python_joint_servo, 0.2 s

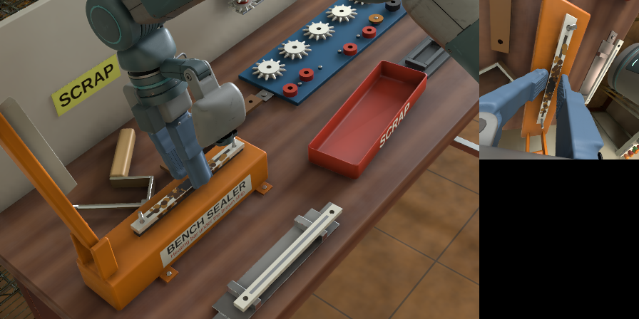R joints -30 47 78 1 72 -85, 533 293 83, -28 -13 -95, -87 -39 30, 21. Torso joints 243. Base. Camera -109 459 740, 68 -24 -69, -41 -91 -8
arm.servo_j([-0.518, 0.819, 1.362, 0.025, 1.265, -1.491])
arm.gripper.move(0.021)
torso.move(0.243)
base.move(0.000, 0.000, 0.000)

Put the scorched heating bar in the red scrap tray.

arm.servo_j([-0.517, 0.831, 1.363, 0.025, 1.251, -1.491])
